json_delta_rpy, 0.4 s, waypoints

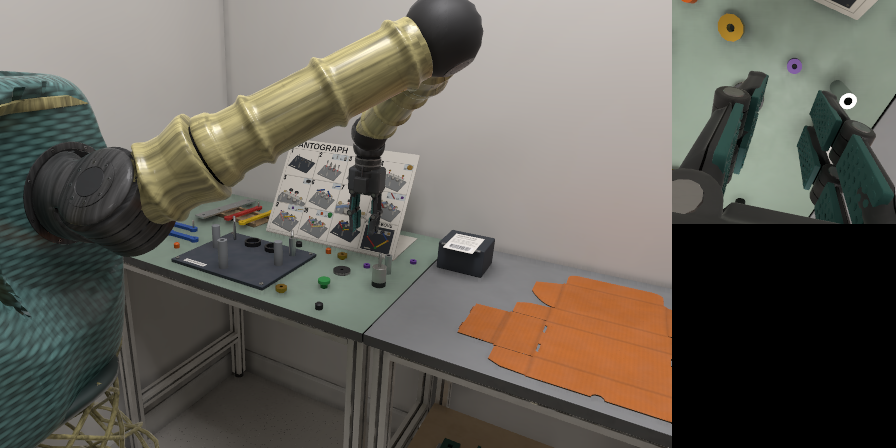R 692 -369 125, 0 1 -100, 0 -100 -1, 36. Base. Camera -447 -785 563, 86 37 -34, 41 -91 3

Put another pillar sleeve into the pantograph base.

{"arm": {"position": {"x": 8.2, "y": -64.2, "z": -33.2}, "rotation": {"roll": -0.5, "pitch": 0.0, "yaw": 0.0}}}
